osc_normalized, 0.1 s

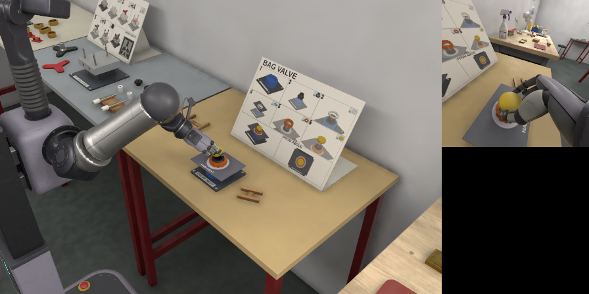R 480 -218 946, 61 -3 -79, -5 -100 0, 25, tips 13 14 104, 13 65 105, 5 38 53, -9 36 47. Base. Camera -224 -1060 1766, 53 61 -59, 75 -66 -1

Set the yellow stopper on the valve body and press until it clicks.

[0.000, -0.003, -0.005, 0.000, 0.000, 0.000, 0.75, 0.000, 0.000, 0.000, 0.000, 0.000, 0.000, 0.000, 0.000, 0.000, 0.000, 0.000, 0.000, 0.000, 0.000, 0.000]
